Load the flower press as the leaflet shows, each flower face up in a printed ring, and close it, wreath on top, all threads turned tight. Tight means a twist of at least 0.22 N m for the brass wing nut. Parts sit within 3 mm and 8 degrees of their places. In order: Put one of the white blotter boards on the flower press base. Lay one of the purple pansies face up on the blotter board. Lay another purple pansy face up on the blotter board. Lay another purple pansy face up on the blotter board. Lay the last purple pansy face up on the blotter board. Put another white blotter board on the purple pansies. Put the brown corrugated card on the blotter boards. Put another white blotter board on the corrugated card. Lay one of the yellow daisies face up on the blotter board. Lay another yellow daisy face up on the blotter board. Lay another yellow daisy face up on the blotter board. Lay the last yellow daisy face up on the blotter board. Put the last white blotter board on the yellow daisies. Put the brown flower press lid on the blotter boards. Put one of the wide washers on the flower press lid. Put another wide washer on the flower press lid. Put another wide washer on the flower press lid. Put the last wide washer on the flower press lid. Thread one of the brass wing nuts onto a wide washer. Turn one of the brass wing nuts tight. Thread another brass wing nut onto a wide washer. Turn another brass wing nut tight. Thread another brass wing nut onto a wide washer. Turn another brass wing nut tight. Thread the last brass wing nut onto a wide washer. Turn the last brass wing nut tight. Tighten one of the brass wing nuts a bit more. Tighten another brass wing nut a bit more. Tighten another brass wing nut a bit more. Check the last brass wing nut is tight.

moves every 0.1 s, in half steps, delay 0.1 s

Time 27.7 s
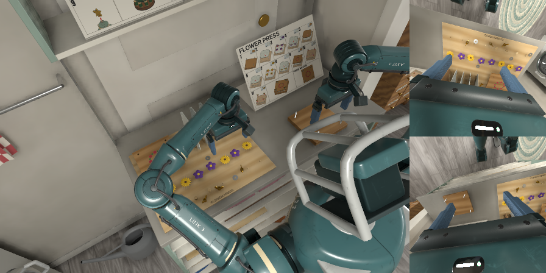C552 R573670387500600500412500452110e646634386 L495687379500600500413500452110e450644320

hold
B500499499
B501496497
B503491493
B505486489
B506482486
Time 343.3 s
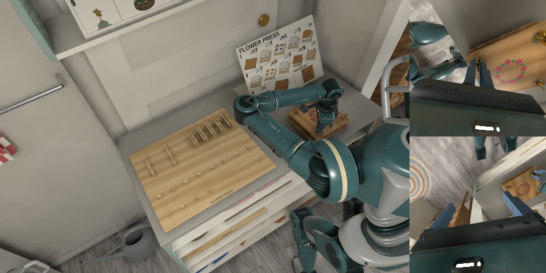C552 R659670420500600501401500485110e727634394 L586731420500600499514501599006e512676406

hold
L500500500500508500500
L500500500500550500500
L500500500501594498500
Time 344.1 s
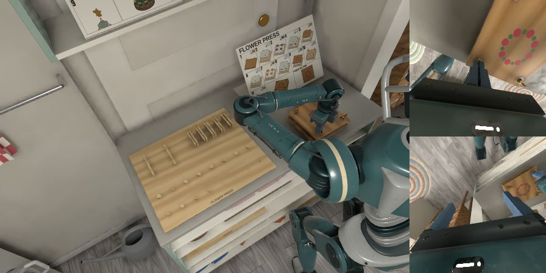C552 R659670420500600501401500485110e727634394 L586731420500600500581500559002e512677406

L500500500500618500500
L500500500500618500500
L500500500500618500500e500500500
L502500501500618500500
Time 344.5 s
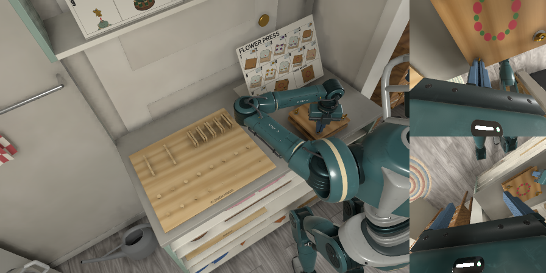C552 R659670420500600501401500485110e727634394 L586731420499600500596501473002e512679406

L502500501500618500500
L502500501498620499500
L502500501498618499500
L502500501501618498500e497500498
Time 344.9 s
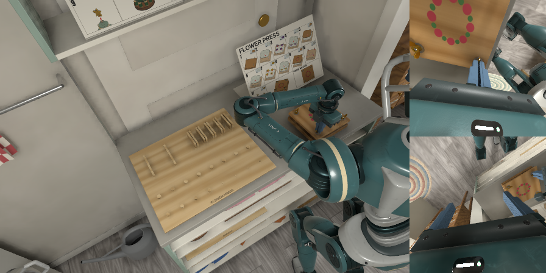C552 R659670420500600501401500485110e727634394 L586731420499600500540501408002e513679406

L502500501501618498500
L502500501501618498500
L502500501500620497500
L502500501498618499500e500502500
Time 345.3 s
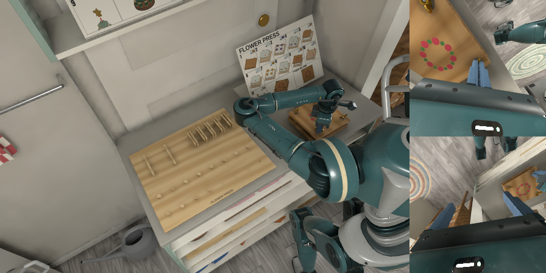C552 R659670420500600500401500485110e727634394 L586732420499600501464500407002e512680406

L502500501498618499500
L502500501500620497500
L500500500500616497500e497502498
L500500500500618500500
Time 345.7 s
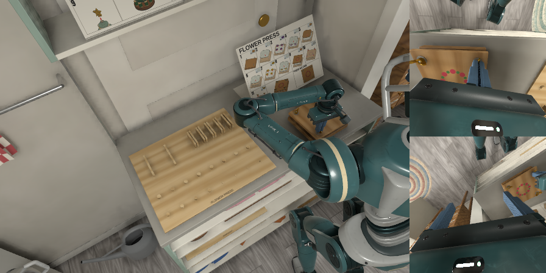C552 R659670420500600501401500485110e727634394 L586732420500600500402500480002e512681406

L500500500500618500500
L500500500500620500500
L500500500500618500500e499498502
L500500500500610500500
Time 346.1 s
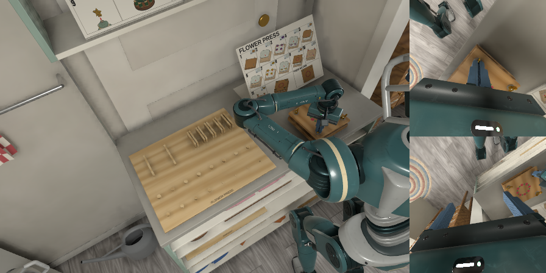C552 R659670420500600501401500485110e727634394 L586732420500600500416500555002e512681406

L500500500500568500500
L500500500500524500500
hold
hold
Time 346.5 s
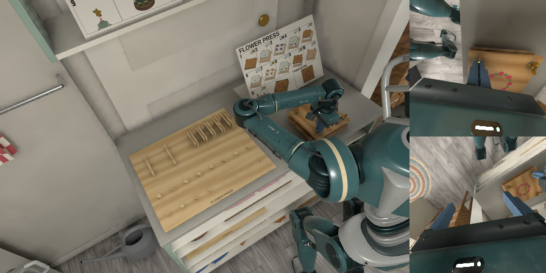C552 R659670420500600500401500485110e727634394 L586732420500600500466500594002e512681406

hold
L500500500500500500520
hold
hold
hold
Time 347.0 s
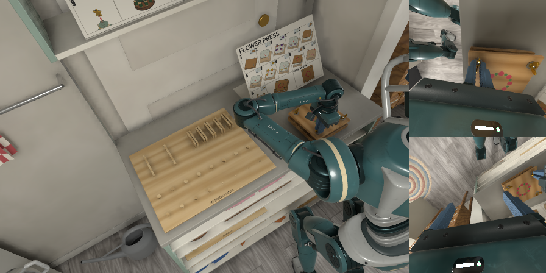C552 R659670420500600501401500485110e727634394 L586732420500600500466500594014e512681406

hold
hold
L500500500500482500519
L500500500500436500500
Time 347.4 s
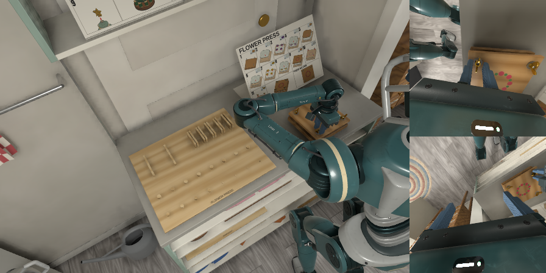C552 R659670420500600501401500485110e727634394 L586732420500600500464500593023e512681406

L500500500500398500500
L500500500500384500500
L500500500500380500500e497494500
L500500500500382500500
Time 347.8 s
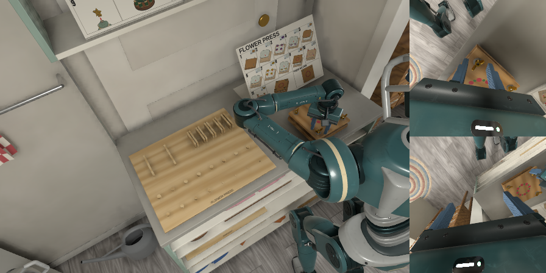C552 R659670420500600501401500485110e727634394 L586732420500600500410500544041e512681406

L500500500500384500500
L500500500500384500500
L500500500500384500500
L500500500500382500500e498494499
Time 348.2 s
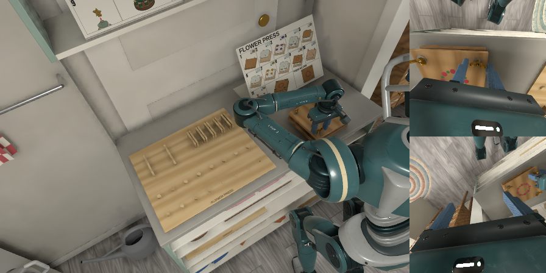C552 R659670420500600501401500485110e727634394 L586732420500600501409500458041e512680406

L500500500500382500500
L500500500498382499500
L500500500498382499500
L500500500499382502500
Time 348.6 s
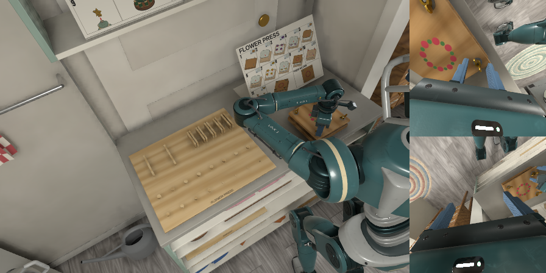C552 R659670420500600500401500485110e727634394 L586732420500600500475500403041e512680406

L500500500499382502500e502492501
L500500500500382500500
L500500500500382500500
L500500500500382500500
